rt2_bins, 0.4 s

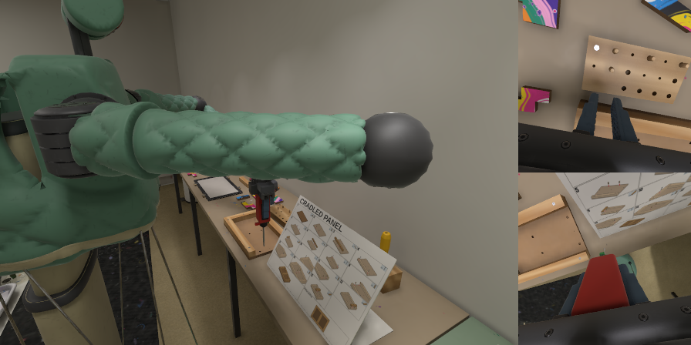R 507 -20 1047, -1 0 -100, 2 -100 0, 42. L 662 341 886, 8 -3 -100, 15 -99 4, 20. Base. Camera 250 -824 1515, 27 89 -36, 95 -31 -3

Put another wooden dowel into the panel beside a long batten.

0 139 89 130 128 128 128 181 155 128 117 132 140 128 209 128 128 128
